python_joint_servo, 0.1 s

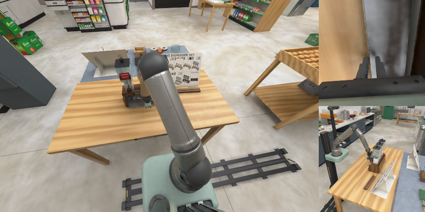R joints -23 43 -7 111 -7 8 -65, 571 145 24, 33 0 -94, 94 1 33, 16. Torso joints 587. Base. Camera 6 138 741, 59 -10 -80, -16 -99 0
arm.servo_j([-0.408, 0.751, -0.127, 1.936, -0.117, 0.140, -1.138])
arm.gripper.move(0.016)
torso.move(0.587)
base.move(0.000, 0.000, 0.000)

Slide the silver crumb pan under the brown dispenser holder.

arm.servo_j([-0.459, 0.755, -0.181, 1.960, -0.117, 0.058, -1.115])
